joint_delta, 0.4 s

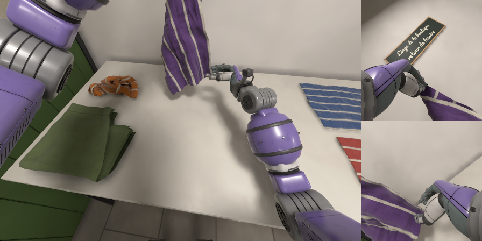R joints 48 18 -11 101 27 -38 77, 656 -120 963, 54 80 -26, 83 -56 0, 34, tips 15 24 124, 21 72 125, 4 74 125, -12 73 121. L joints 112 12 -42 84 28 -61 12, 695 -19 1306, 77 -12 -62, -50 49 -71, 0, tips 14 -49 121, 22 -55 125, 5 -52 124, -13 -50 121. Torso joints 406. Base. Head 0 52. Camera 170 0 1279, 62 0 -79, 0 -100 0

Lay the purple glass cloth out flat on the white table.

R501495499498495500500501t500498500i500501500m500498500r500499500 L500500500500500500501500t506470481i497524488m500509495r500500500 E500501
